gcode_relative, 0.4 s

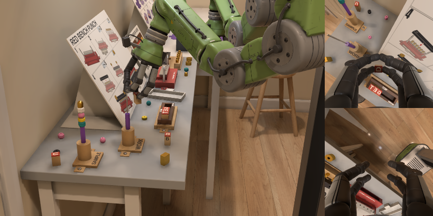R 188 -578 76, 0 0 -100, -67 74 0, 41, tips 18 -28 147, 18 29 147, -18 28 147, -18 -28 146. L 435 -98 117, 38 22 -90, 50 -87 0, 0, tips 18 6 142, 18 -4 141, -18 -16 145, -18 14 146. Base. Camera 275 968 542, 7 -91 -40, -100 -7 0

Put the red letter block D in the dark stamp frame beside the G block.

T1 G91 G1 X0.0 Y0.0 Z0.0 A0.0 B0.0 C0.0 S40.5
T2 G91 G1 X-46.1 Y-32.4 Z-10.8 A0.6 B0.3 C29.2 S12.5
T2 M100 (thumb) 0.0 19.4 9.0
T2 M100 (index) 0.0 -28.1 13.8
T2 M100 (middle) 0.0 -27.0 14.6
T2 M100 (ring) 0.0 26.5 14.8
